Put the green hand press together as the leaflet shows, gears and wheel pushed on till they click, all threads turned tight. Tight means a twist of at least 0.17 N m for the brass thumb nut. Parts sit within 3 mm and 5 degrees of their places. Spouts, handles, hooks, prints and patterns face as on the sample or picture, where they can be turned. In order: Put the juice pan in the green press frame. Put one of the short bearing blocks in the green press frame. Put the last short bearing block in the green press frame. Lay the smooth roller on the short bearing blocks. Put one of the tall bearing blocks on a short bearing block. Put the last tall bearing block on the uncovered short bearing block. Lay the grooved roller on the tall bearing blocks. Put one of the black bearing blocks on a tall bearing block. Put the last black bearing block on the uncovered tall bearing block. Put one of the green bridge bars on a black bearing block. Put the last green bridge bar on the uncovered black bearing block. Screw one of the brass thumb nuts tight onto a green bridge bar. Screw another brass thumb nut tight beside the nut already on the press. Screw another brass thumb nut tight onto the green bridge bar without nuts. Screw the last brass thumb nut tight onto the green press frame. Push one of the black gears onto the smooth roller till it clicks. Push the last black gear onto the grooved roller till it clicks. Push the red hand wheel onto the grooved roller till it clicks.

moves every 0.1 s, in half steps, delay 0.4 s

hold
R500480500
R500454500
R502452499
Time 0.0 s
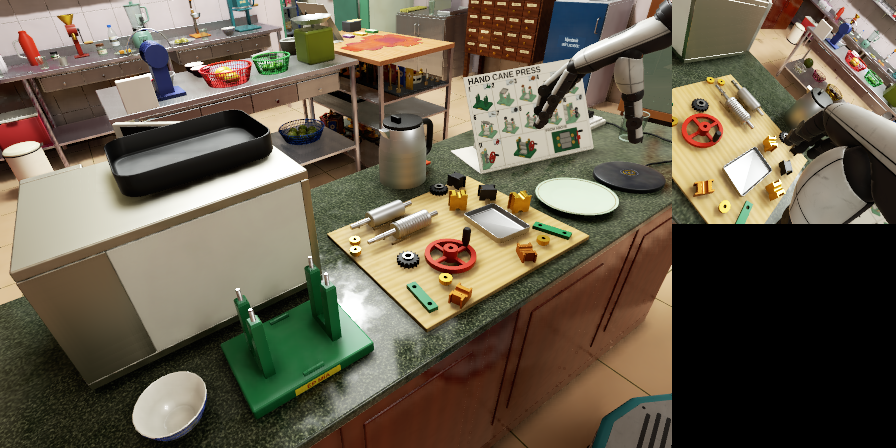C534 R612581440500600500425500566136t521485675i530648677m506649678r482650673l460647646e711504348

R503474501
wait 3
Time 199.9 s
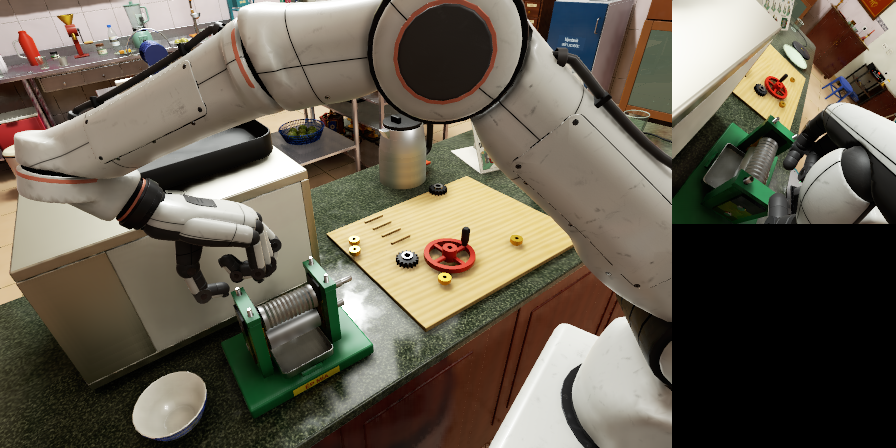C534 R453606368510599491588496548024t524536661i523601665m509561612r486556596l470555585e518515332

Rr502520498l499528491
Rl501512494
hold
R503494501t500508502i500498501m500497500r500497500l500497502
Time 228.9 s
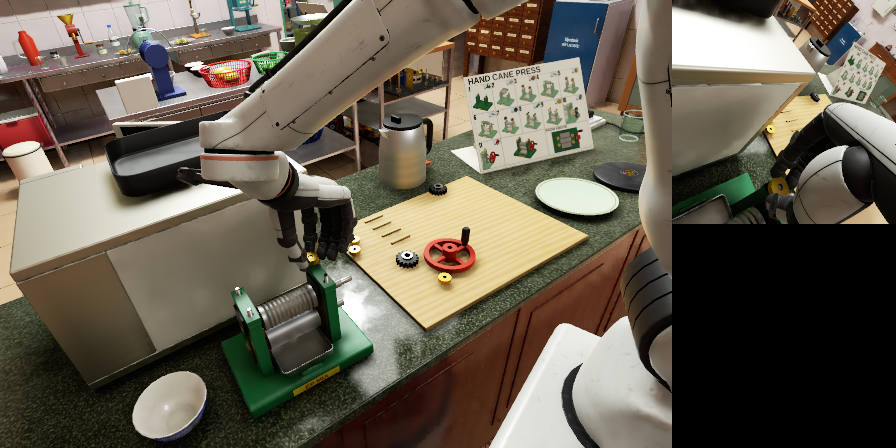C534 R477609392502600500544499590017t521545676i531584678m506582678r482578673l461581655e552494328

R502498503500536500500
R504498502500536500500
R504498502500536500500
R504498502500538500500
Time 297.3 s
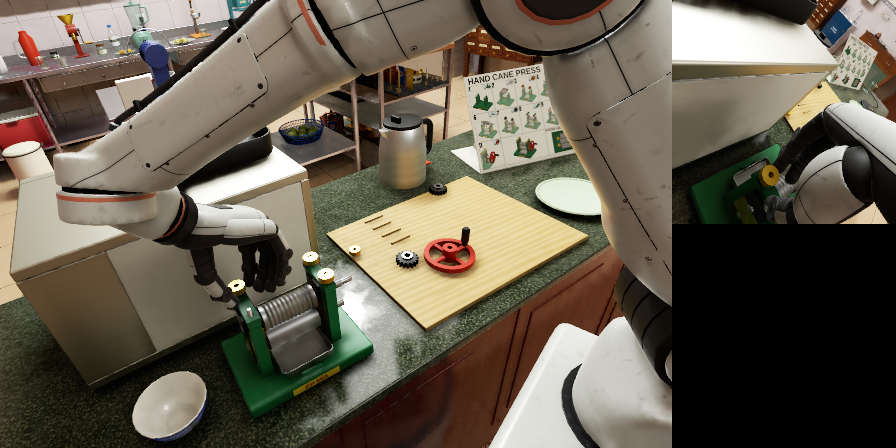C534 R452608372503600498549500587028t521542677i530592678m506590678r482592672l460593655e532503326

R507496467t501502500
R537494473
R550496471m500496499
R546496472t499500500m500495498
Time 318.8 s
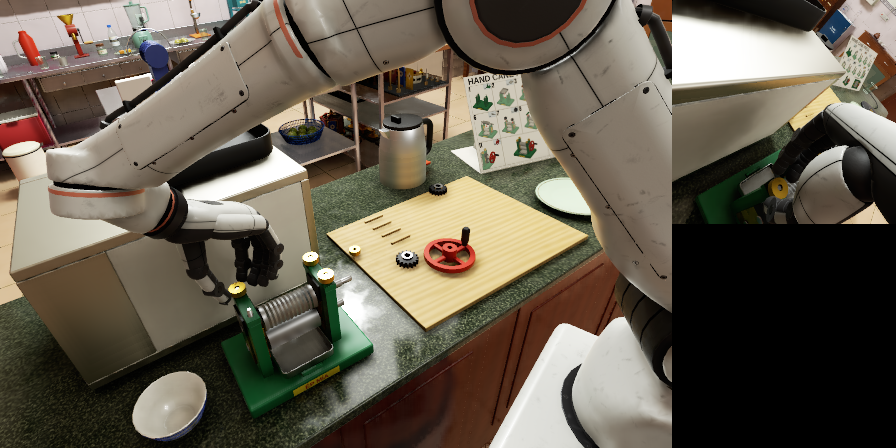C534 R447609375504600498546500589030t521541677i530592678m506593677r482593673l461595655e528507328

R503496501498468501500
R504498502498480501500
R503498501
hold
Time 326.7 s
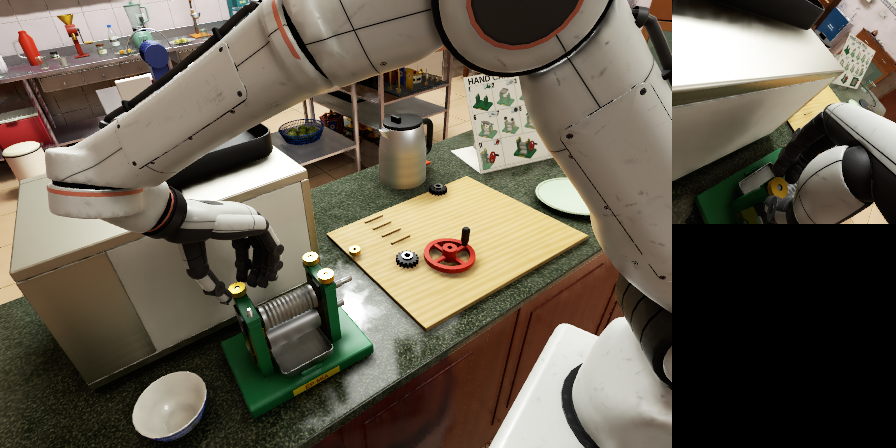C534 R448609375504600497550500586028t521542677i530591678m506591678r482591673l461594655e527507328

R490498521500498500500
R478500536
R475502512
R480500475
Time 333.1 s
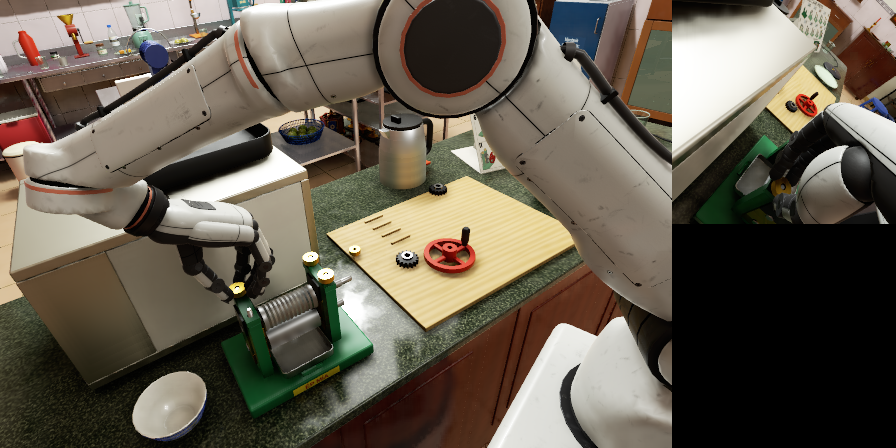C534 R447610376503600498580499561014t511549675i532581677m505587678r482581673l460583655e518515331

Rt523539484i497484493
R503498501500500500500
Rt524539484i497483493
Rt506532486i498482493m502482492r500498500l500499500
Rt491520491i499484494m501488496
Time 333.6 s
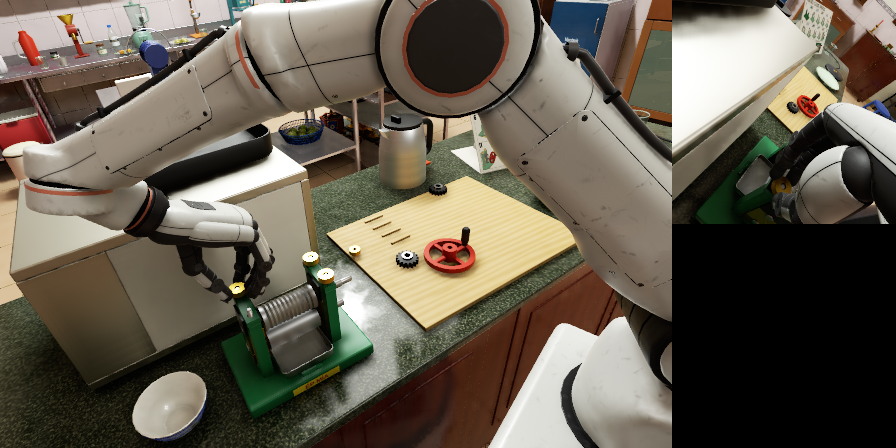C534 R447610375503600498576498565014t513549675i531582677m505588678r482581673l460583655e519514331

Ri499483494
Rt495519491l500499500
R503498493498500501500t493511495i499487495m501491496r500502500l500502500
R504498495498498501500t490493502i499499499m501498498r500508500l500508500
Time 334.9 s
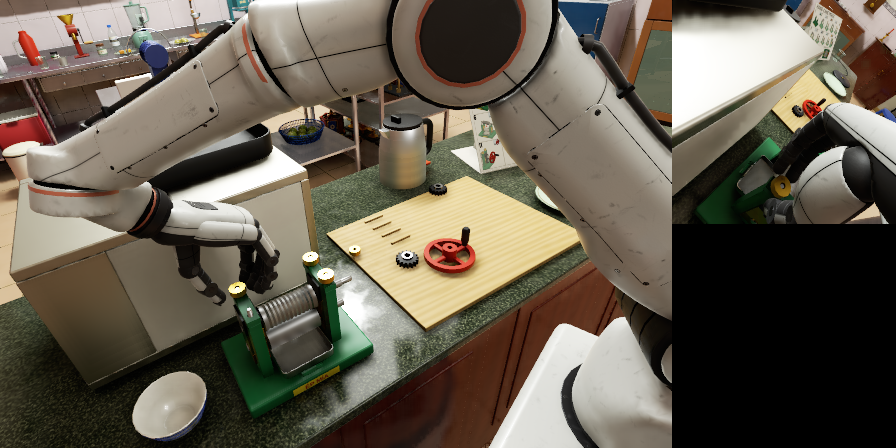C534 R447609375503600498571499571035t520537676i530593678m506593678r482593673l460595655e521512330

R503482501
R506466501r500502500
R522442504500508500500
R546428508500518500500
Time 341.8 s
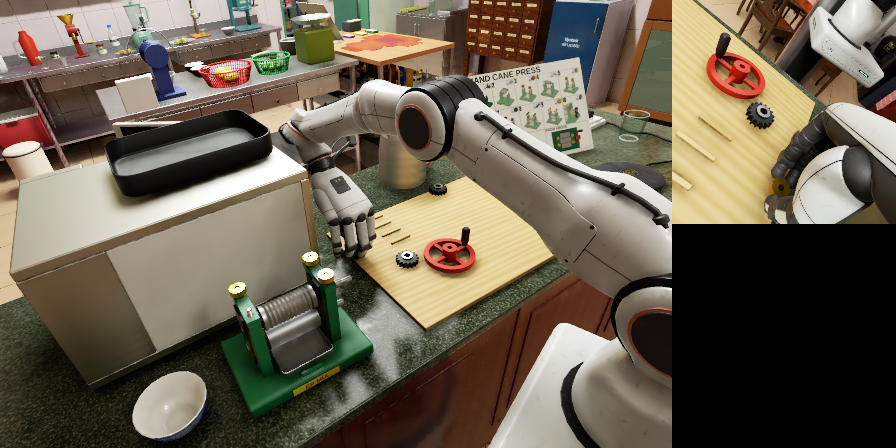C534 R497644445500600500556500417019t521543676i530585678m506583678r482578673l461581655e531550388

R517394443495480496500t501510498i500493498
R524410421491474494500m500498499
R526436410488470493500
R529456403487466492500t500509498
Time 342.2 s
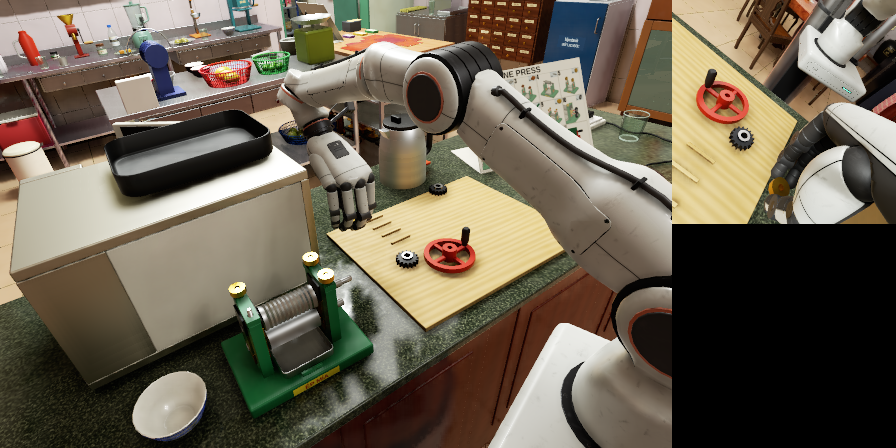C534 R498623443499600500558500419019t522544677i530585678m506583678r482578673l461581655e533541384

R531474395487464492500
R529484389486462490500
R520486383487458492500
R507488375488450493500
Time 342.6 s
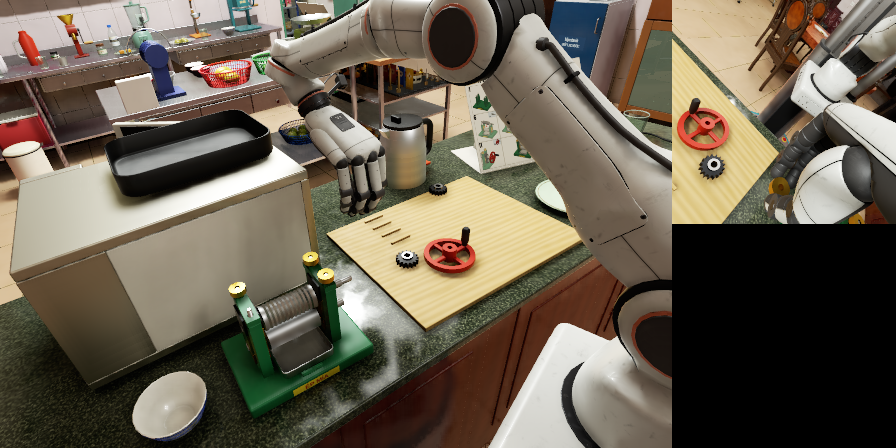C534 R503605426502600495573495432019t522544677i530585678m506583678r482578673l461581655e536522372

R483486374489446495500
R456486380492442498500
R426488398497444502500
R406488414500446507500
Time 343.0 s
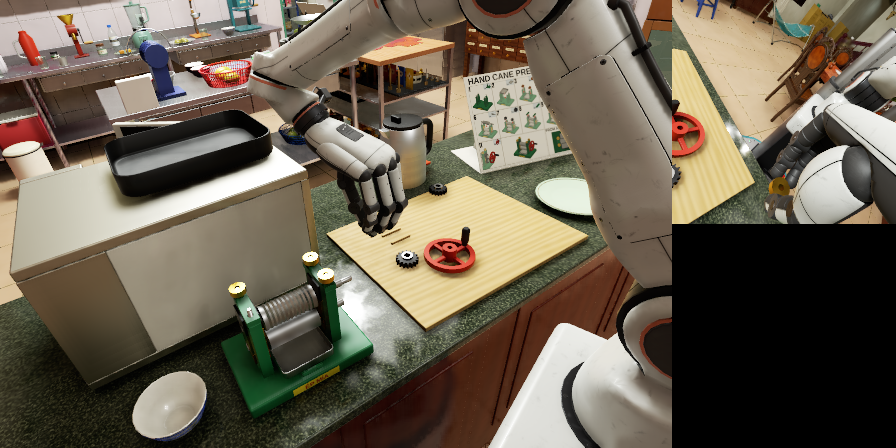C534 R508602402508599489590488458019t521544677i530585678m506583678r482578673l461581655e541507355

R392488435501450509500
R382488447503452512500
R382492454503456515500
R382498457504458517500
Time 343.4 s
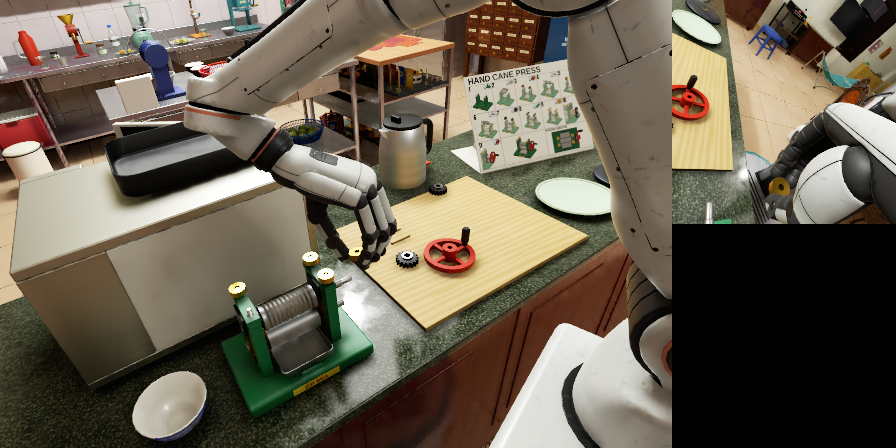C534 R496599379513599491599487499019t521544677i530585678m506583678r482578673l461581655e541501339

R396512464504462514500
R415524470503468512500
R453530484501482509500
R485528496500494507500
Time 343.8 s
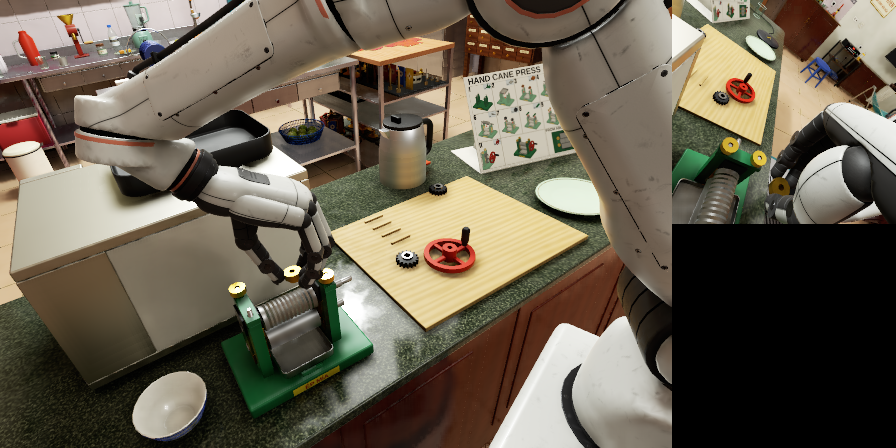C534 R470597368507600497594494533019t521544677i530585678m506583678r482578673l461581655e533504331

R499516503
hold
hold
Rt501506498i499494498m500499500
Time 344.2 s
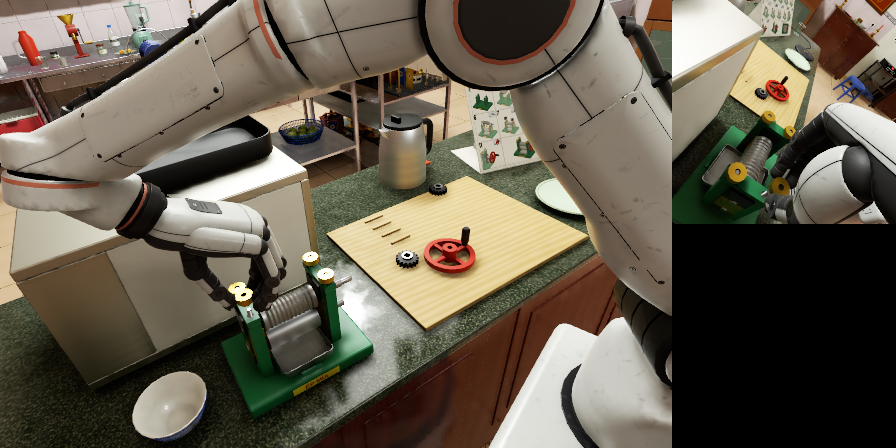C534 R455603363502600501586498550019t521544677i530585678m506583678r482578673l461581655e525508326

hold
hold
Rt501506499
R506498501
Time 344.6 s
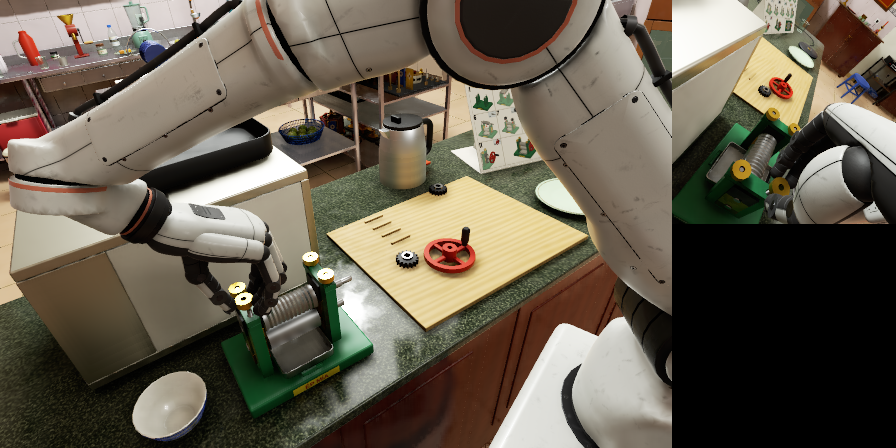C534 R454604363500600501586499550019t521544677i530585678m506583678r482578673l461581655e525508326

hold
hold
R503498501
hold
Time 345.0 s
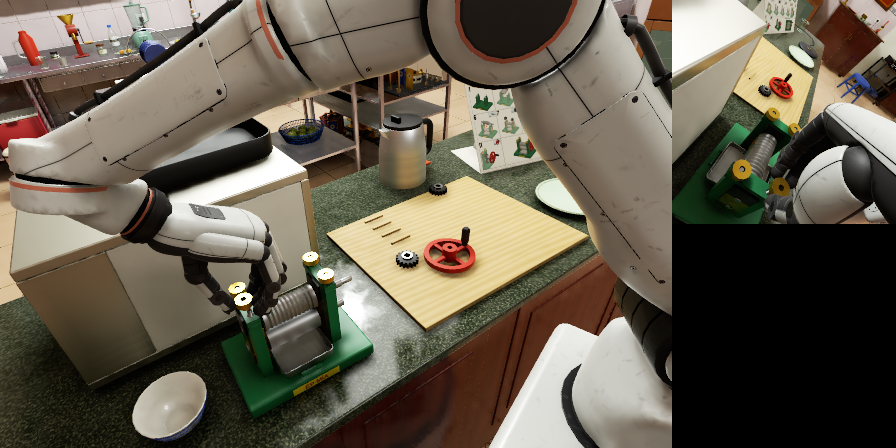C534 R454604363500600501586500550019t521543676i530584678m506583678r482578673l461581655e525508327

R503500501
R503502501
R506504501
R506508501500498500500
R506512501
R504512502
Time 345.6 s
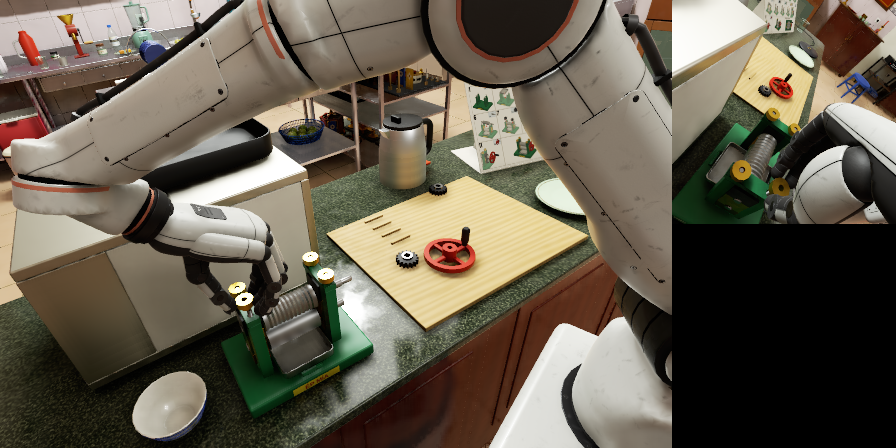C534 R455605363500600500586500550019t521543677i530584678m506583678r482578673l461581655e525508327

R503510501
R503506501
hold
hold
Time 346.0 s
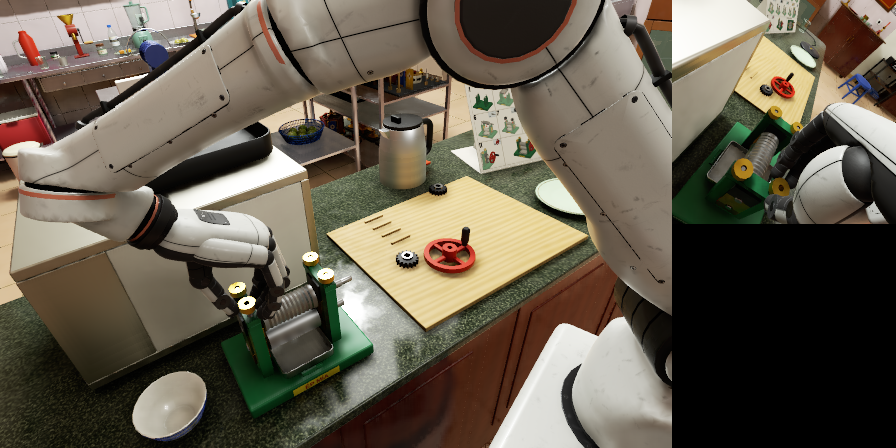C534 R455608364501600501586499551019t521543677i530584678m506583678r482578673l461581655e525508327

R502500499t500504499i500498499
R501500502t500501500i500500501m500499500
R501500523t500499500i500501500m500501500r500501500l500501500
R497500543t500498500i500501500m500502500r500502500l500502500
R481500525500502500500t501499500i500503500m500502500r500503500l500503500
R472500490t500498500i500506500m500506500r500507500l500507500
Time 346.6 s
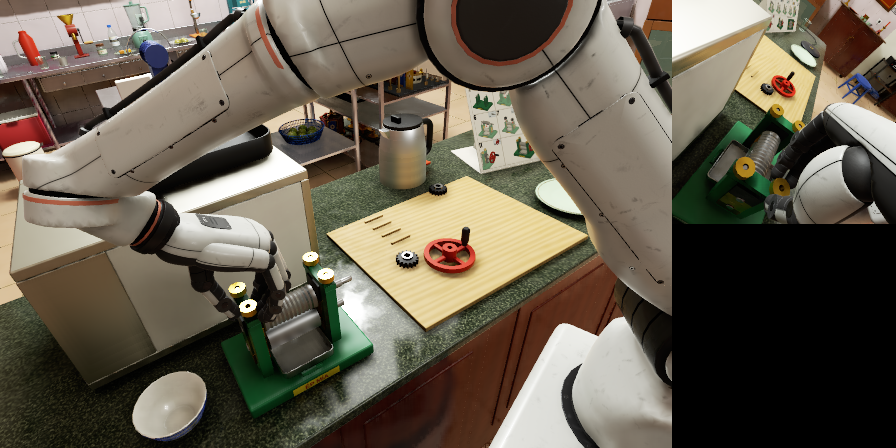C534 R455609364500600501586499551019t521543677i530584678m506584678r482578673l461581655e525509327

R490498468t500500499r500511500l500510500
R518498459t500501500m500501499l500509500
R529498449m500496498r500505499
R527498451r500502500
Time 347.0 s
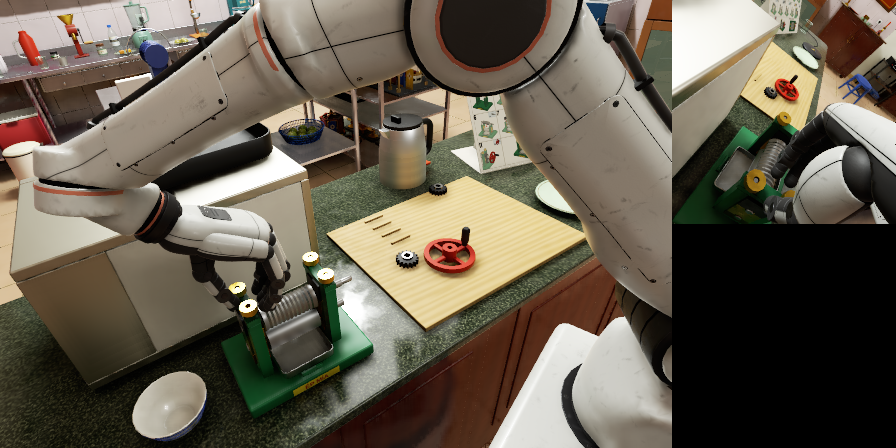C534 R453609369501600500586499550023t521541677i530586678m505586678r482580673l461583655e522511329

R535498477r500500501
R537498512i499494499r500499500
R510498554r500499500
R471498572i500499500
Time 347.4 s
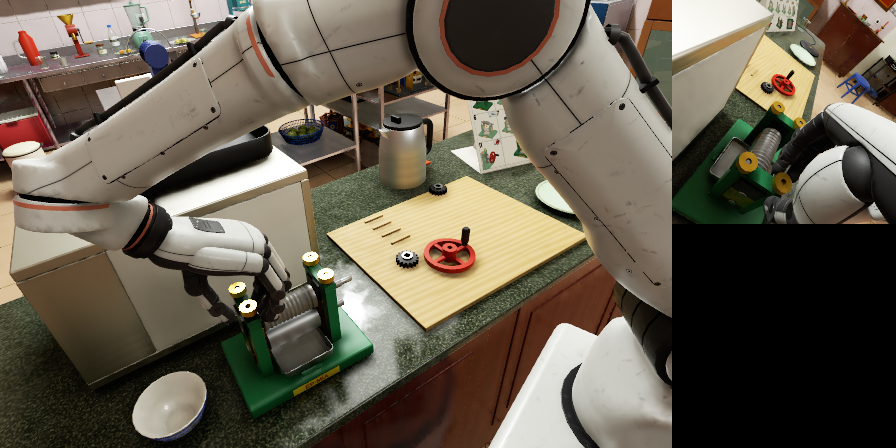C534 R454609361501600501586499551030t521541677i530594679m506592678r482591672l461594655e524509326

R454500546t504504499i500501500
R458500502500500500500t505508499
R488498467t501502499
R521498459t500501500m500499500
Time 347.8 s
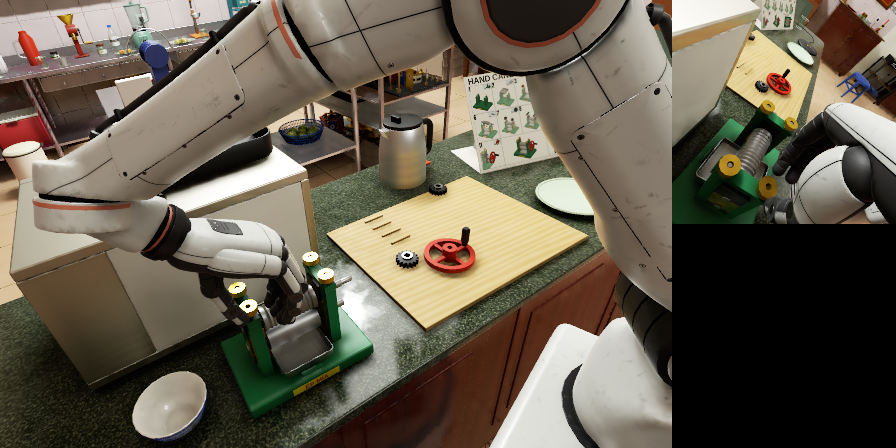C534 R459609362500600500586500550031t517538677i529590678m506591677r482591673l461594655e527507326

R530498451m500495499
R526498453m500495499
R535498477
R537498509i500494499m500500501
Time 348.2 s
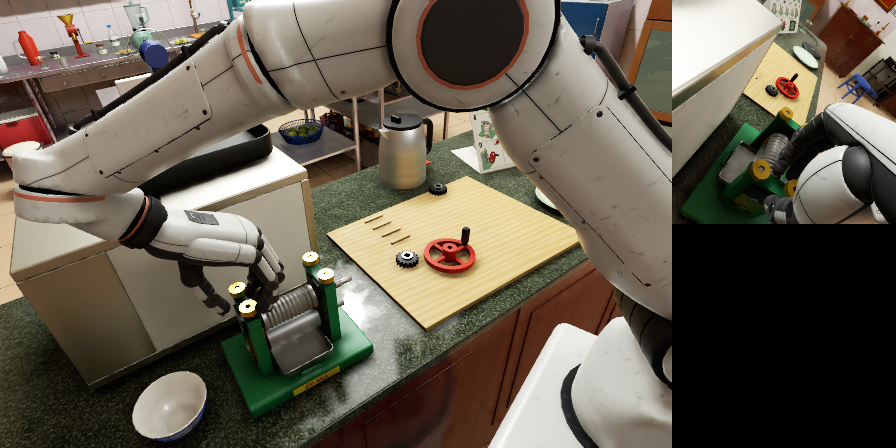C534 R451609366501600500586499551029t522542676i529591678m506595679r482591673l461594655e521512328

R513498530m500501500
R482498538i500499500
R474500547i500501500
R481500551t504503500
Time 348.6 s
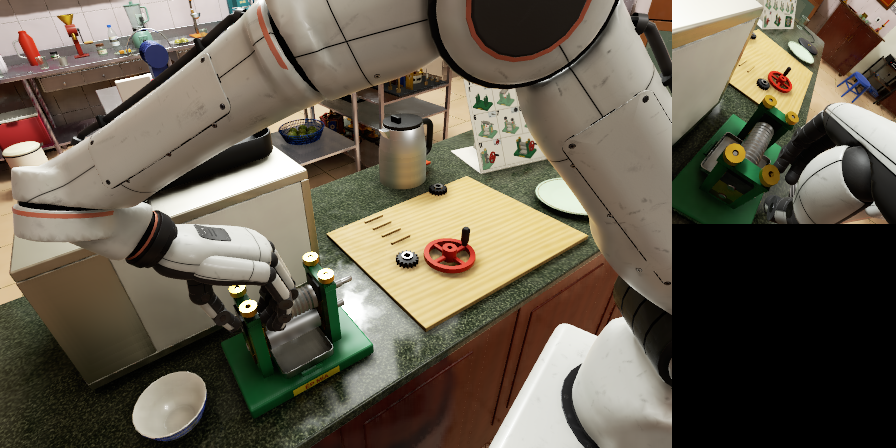C534 R457609358500600501586499551027t521543677i530592678m506590678r482591673l461594655e526507325

R477500523
R468498488
R489498466
R520498462
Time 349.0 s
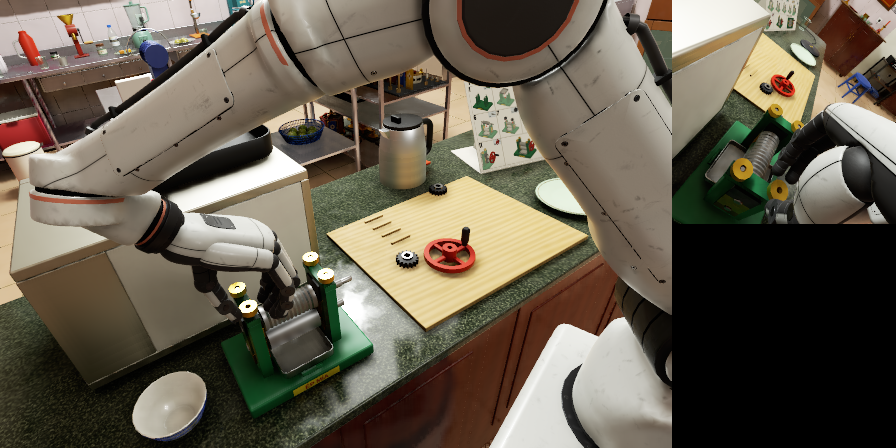C534 R456609365500600500586500551030t519539677i530590678m506591678r482591673l461594655e525509327

R530498451t499500500m500495499
R525498452m500495499
R535498477
R537498509i499494499m500501500
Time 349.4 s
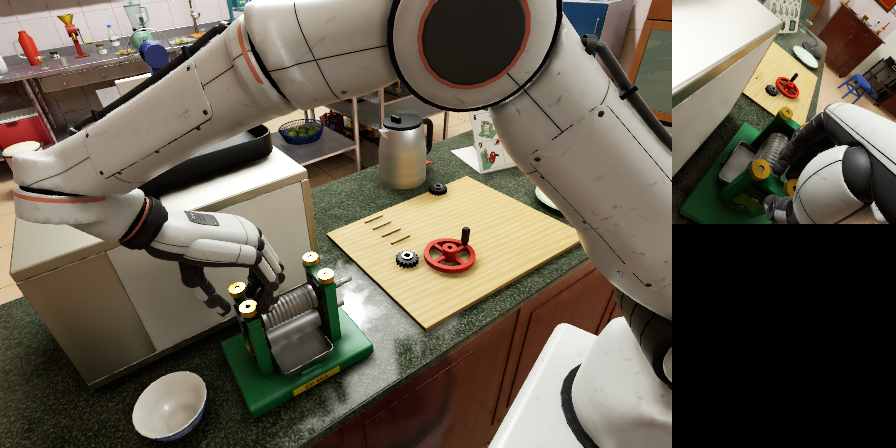C534 R451609366501600500586499551029t522543677i530591678m506595679r482591673l461594655e521512328

R514498532m500501500
R482498538i500499500
R475500546i500501500
R482500548t504503499
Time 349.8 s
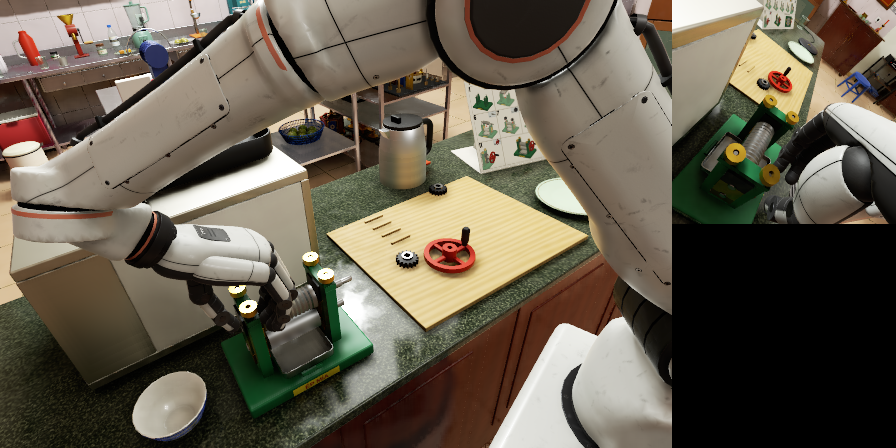C534 R457609358500600501586499551028t521542677i530593678m506590678r482591673l461594655e526507325

R475500524t504505499
R469498490t502503499
R489498466t500501500
R522498461t499499500
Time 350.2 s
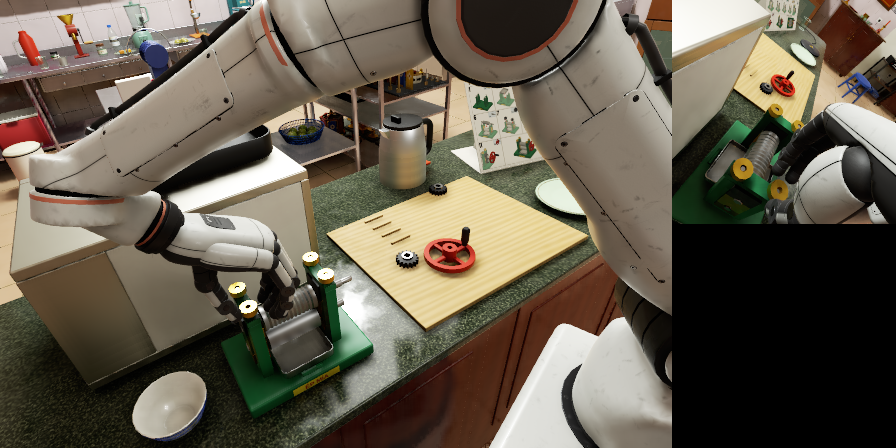C534 R456609365500600500586500551030t518539677i530590678m506591678r482591673l461594655e525509327

R530498451m500495499
R525498452m500494499
R533498478i500496499m500499500
R537498509i500494499
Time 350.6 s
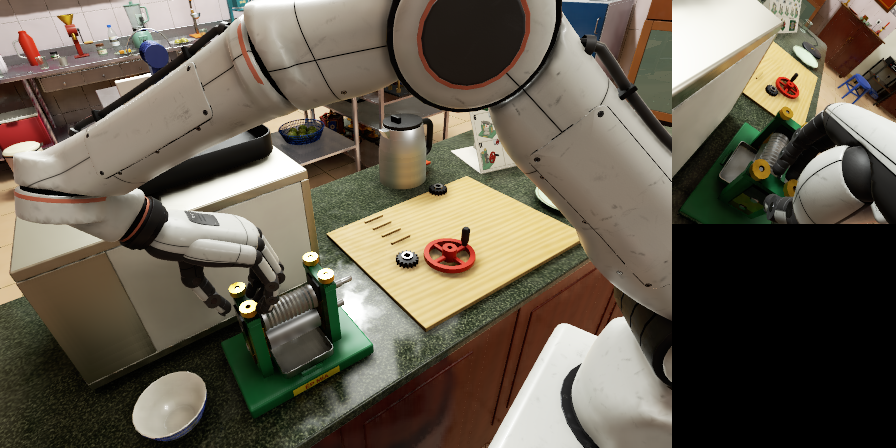C534 R452609365501600500586499550029t522543676i529591678m506595679r482591673l461594655e523510327

R510498529
R474498529
R472500519i500501500
Rt502501500i500501500
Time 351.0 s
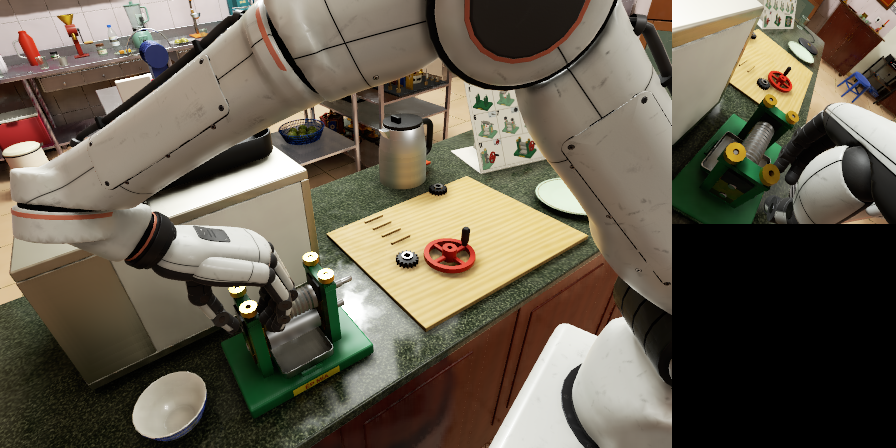C534 R457609358500600501586499551028t521542676i530593678m506590678r482591673l461594655e526507325

Rt501501500
hold
R502498503
R502498525
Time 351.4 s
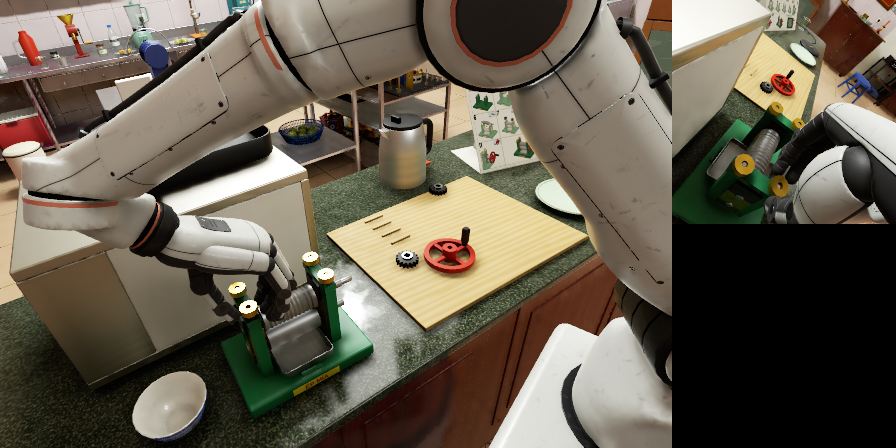C534 R455609363501600500586499550028t521542676i530590678m506591678r482591673l461594655e524509327

R500498543
R483498526
R472500490
R489500466
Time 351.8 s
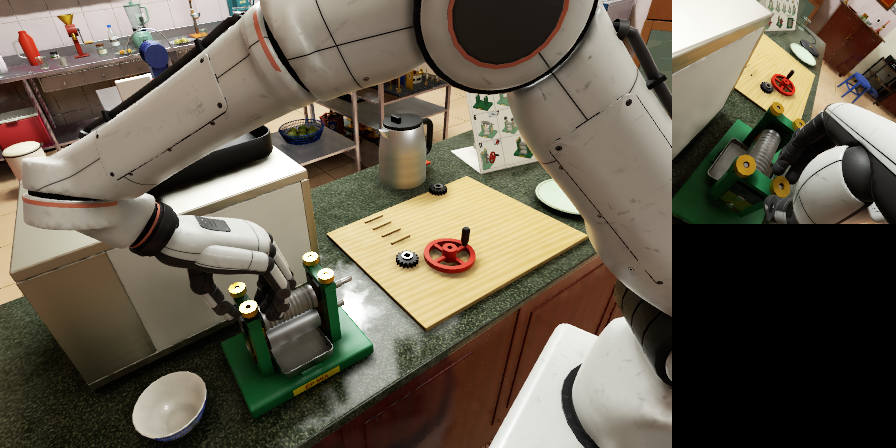C534 R455609363500600500586499550027t522542677i530591678m506591678r482591673l461594655e524509327

R521498459
R530498451
R527496451m500495498
R533498478
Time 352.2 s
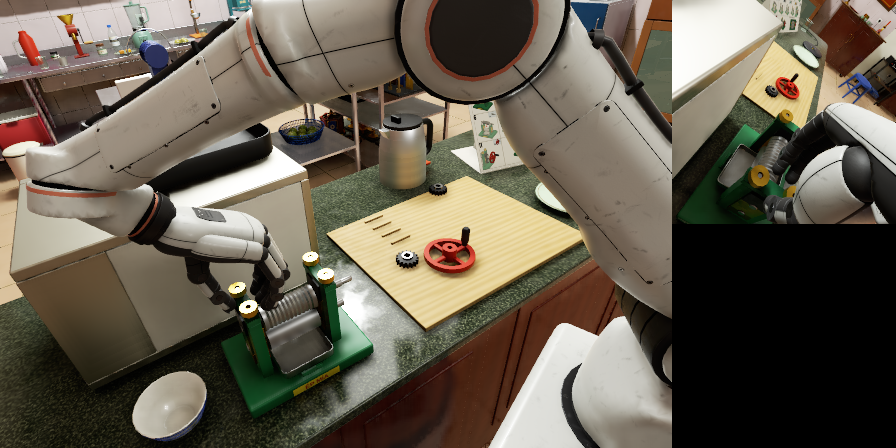C534 R451609367501600500586500550027t522542677i530591678m506591678r482591673l461594655e521512329

R537498509i499494499m499500500
R514498532m500501500
R483498540i500499500m500501501
R475500548t501501500i500501500
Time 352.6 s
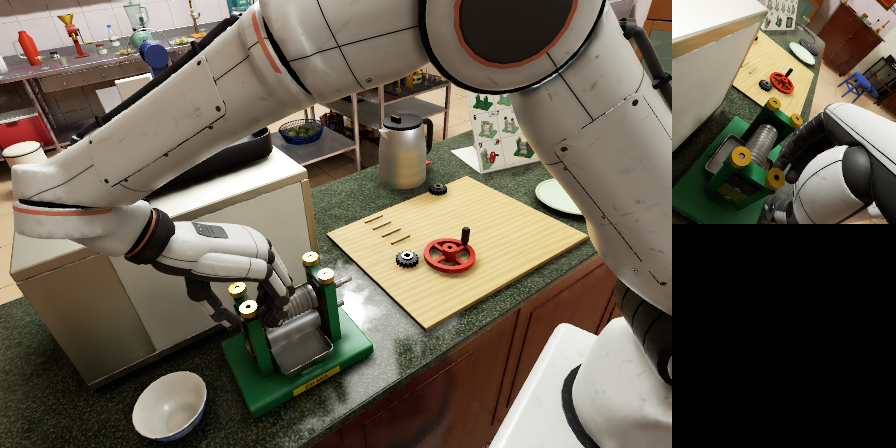C534 R456609358500600501586499551029t522542677i530594679m506590677r482591673l461594655e526507325

R481500551
R477498523t503505499
R469498487
R488498465t500501500
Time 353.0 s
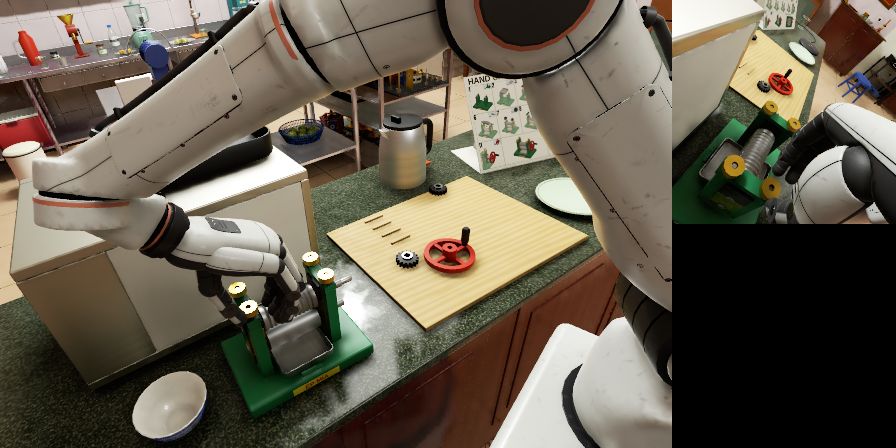C534 R457609363500600500586500551030t518539677i529589678m506591678r482591673l461594655e526507326

R519498461t500499500
R530498451m500495498
R526498453m500494498
R535498477m500498499
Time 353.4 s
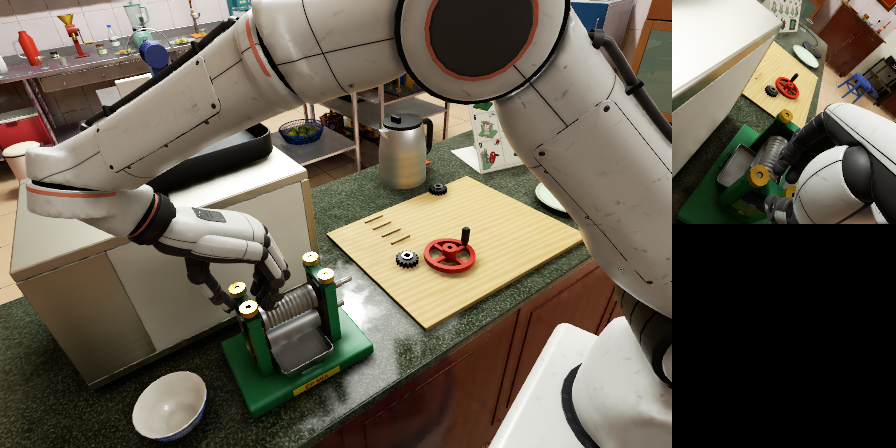C534 R451609367501600500586500550027t522543676i529591678m506592678r482591673l461594655e521512329

R537498509i500494499m500501500
R514498532
R483498540i500499500
R475500546i500501500
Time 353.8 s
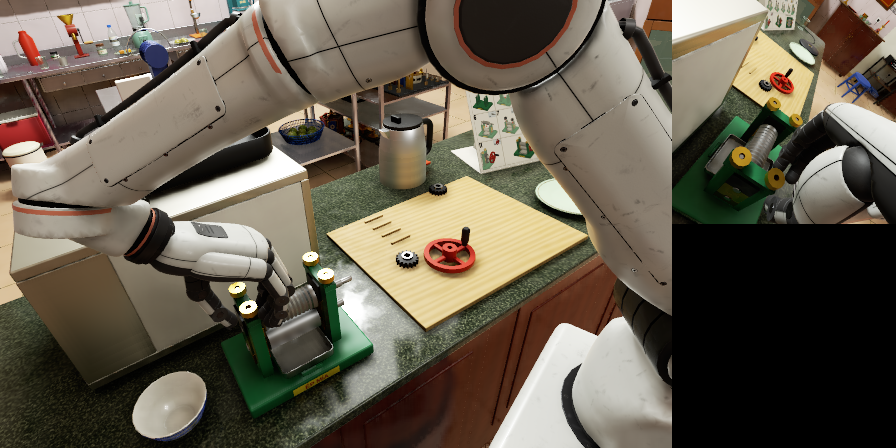C534 R456609358500600501586499551029t522542676i530595679m506590677r482591673l461594655e526507325

R480500549t503504500
R475498524t503505500
R469498490t501503500
R489498466t499500500
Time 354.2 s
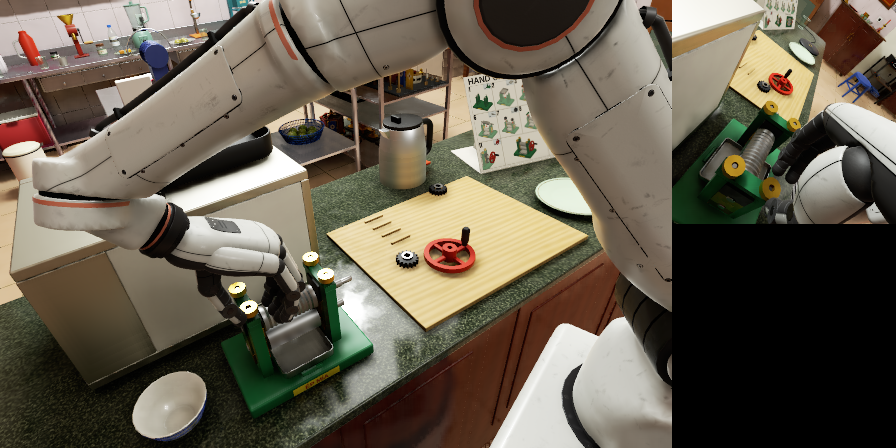C534 R457609363500600500586500551030t519539677i530590678m506591678r482591673l461594655e526507326

R521498459t499499500m500499500
R531498450m500495499
R526498453m500494499
R533498478m500499500
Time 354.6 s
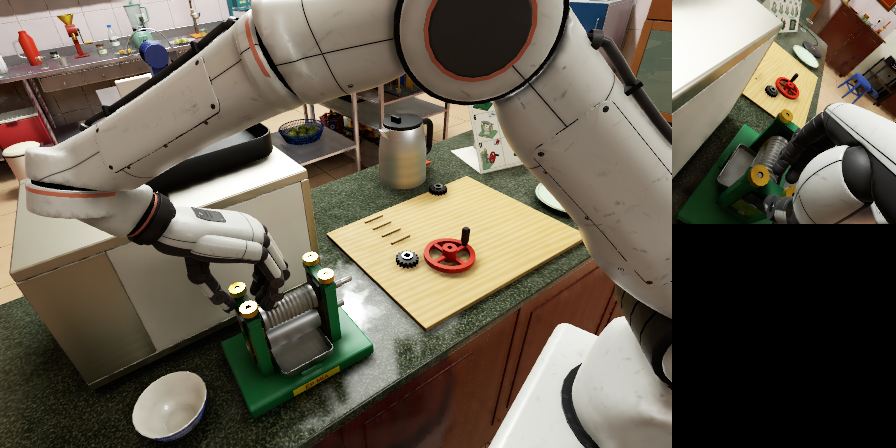C534 R451609367501600500586499550027t522543677i530591678m506592678r482591673l461594655e521512329

R537498509i500495499
R514498532
R482498538
R475500546t502501500
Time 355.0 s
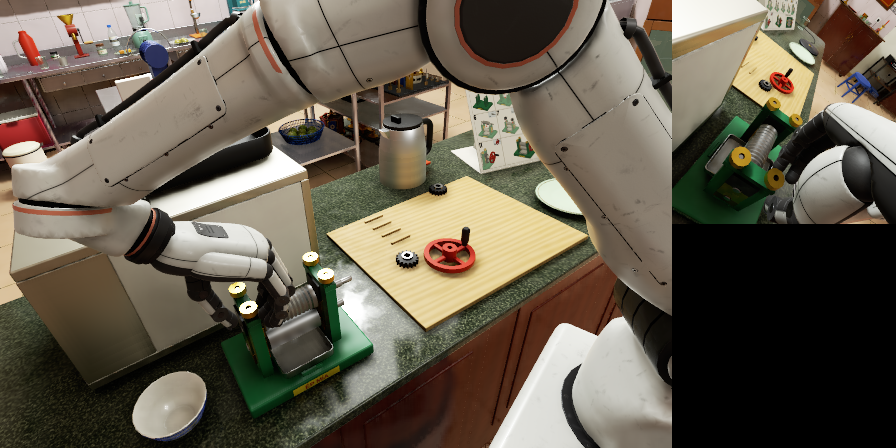C534 R456609358500600501586499551029t521542677i530594679m506590678r482591673l461594655e526507325

R482500548t504504499
R477500523t504505499
R469498490
R489498466t500500501
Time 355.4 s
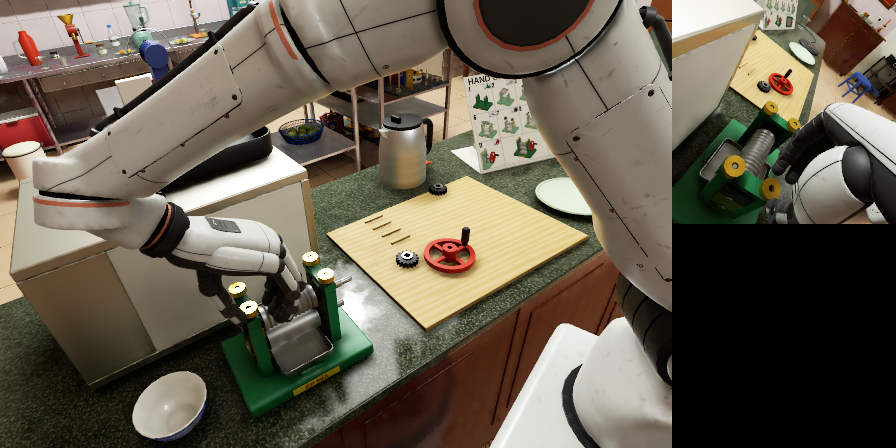C534 R457609363500600500586500551030t518539677i530590678m506590678r482591673l461594655e526507326

R519498461t499499500
R530498451
R525498452m500495498
R533498478m500499499
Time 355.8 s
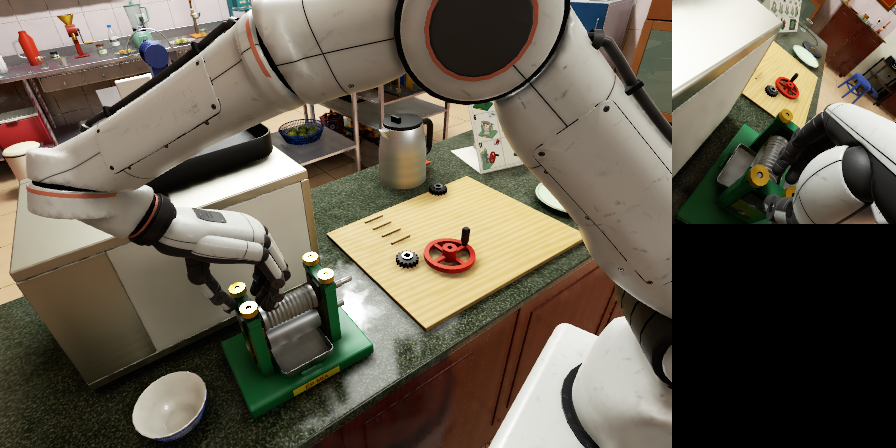C534 R451609367501600500586499550026t522543676i530590678m506591678r482591673l461594655e521512329

R537498509i499495499
R516498530
R485498534m500500501
R480498523
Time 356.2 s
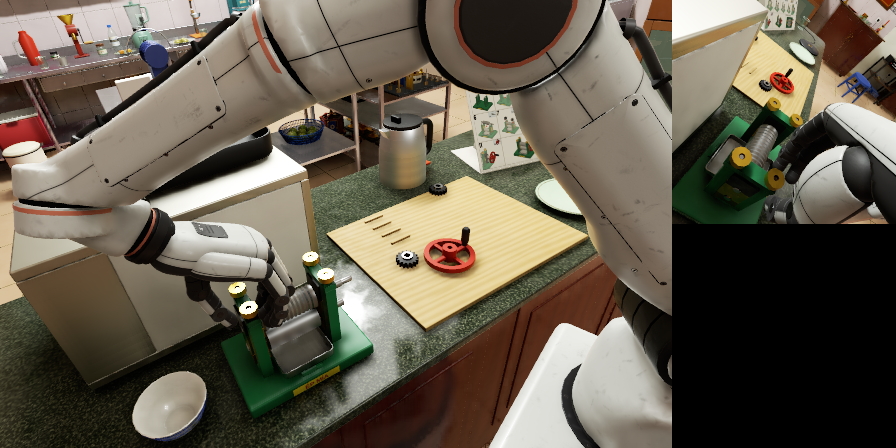C534 R455609359500600501586499550030t521542676i531595679m506591678r482591673l461594655e525508325

Rt503503500
Rt503504500
Rt503505500
R503500505t503506499
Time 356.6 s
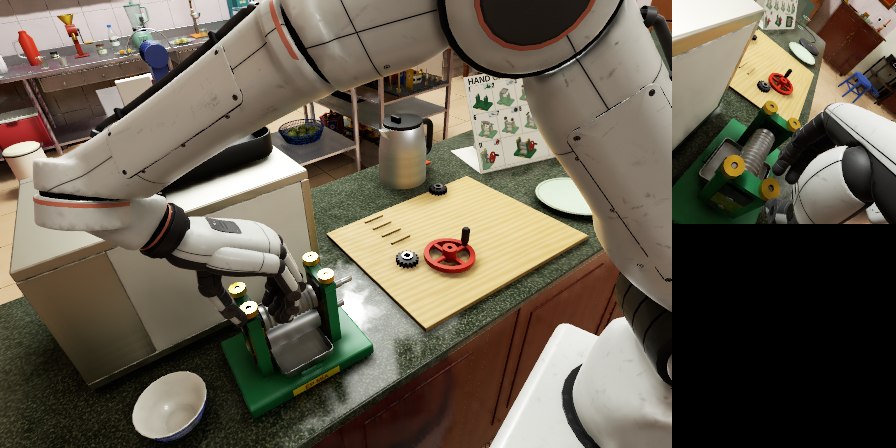C534 R457609362500600500586500551030t519539677i530590678m506591678r482591673l461594655e526507326

R498500526t503506499
R491500540t503507499
R477500520t503507499
R469498490t500503499
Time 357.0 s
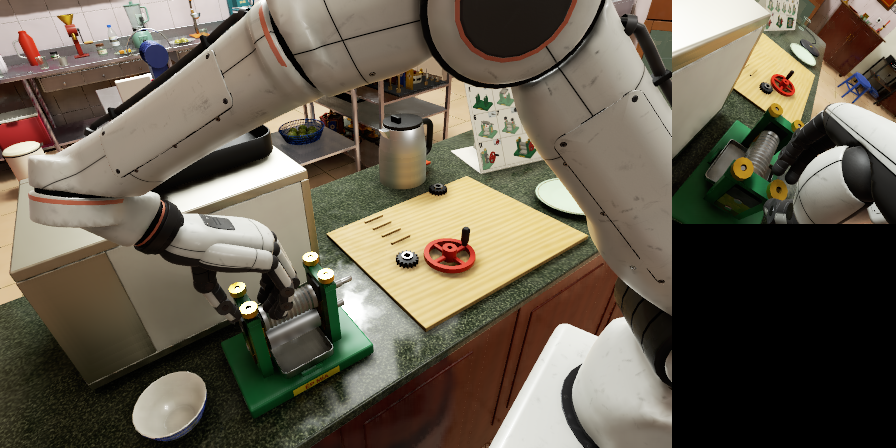C534 R456609364500600500586500551030t520539677i530590678m506590678r482591673l461594655e525508327

R489498466t499498500
R522498461t498497500
R530498451m500495498
R525496452
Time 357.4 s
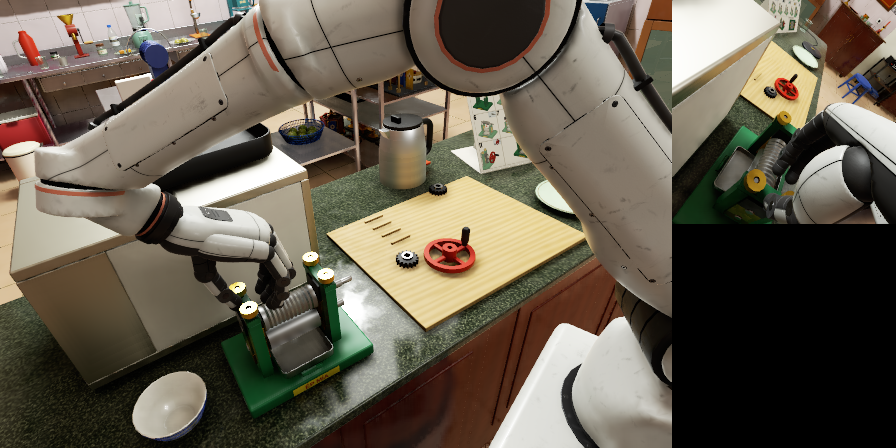C534 R453609369501600500587500550024t523545676i530590678m506590678r482591673l461594655e523511329

R533498478
R539498508t500499500m500501500
R516498530i500497499
R482498538i500499500
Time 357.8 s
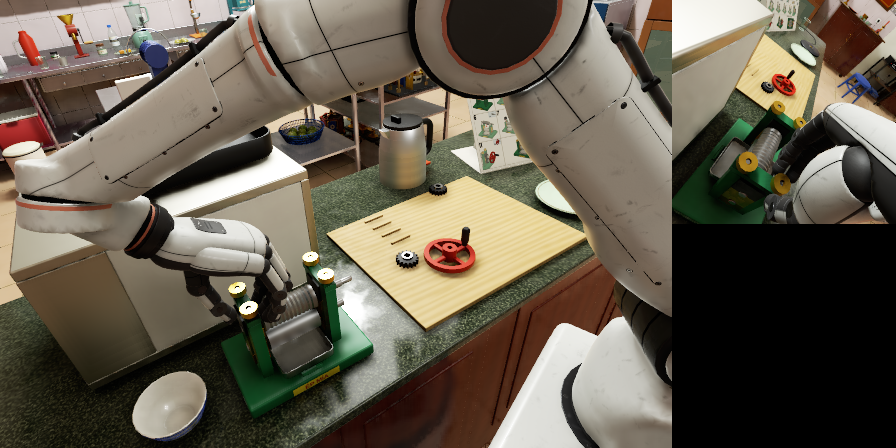C534 R454609361500600501586499551028t522543676i530593679m506591678r482591673l461594655e524509326

R474500547i500501500
R481500551t503504500
R477500523t503505500i500501500
R469498490
